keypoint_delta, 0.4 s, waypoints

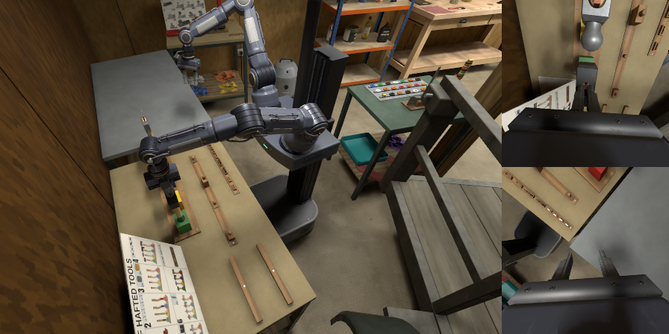R -326 666 1211, -6 98 -17, -95 0 31, 49. L -314 752 546, 0 100 0, 89 0 45, 5. Base. Camera 1746, 0 74 67, 100 1 0

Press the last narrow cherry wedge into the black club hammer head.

R499500499499500500499500500 L499501500497500497505500501 B500500500
